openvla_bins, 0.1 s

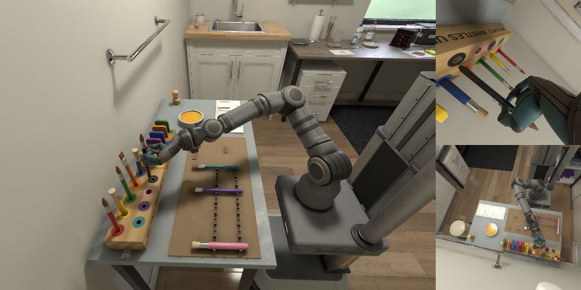R -221 25 589, -98 -5 17, -16 65 -74, 2, tips 15 28 90, 15 47 91, 6 38 53. Base. Camera 577, 1 -75 -66

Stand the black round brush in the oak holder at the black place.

128 129 129 128 129 127 0 128 128 128 128 128 128 128 128 128 128 128 128
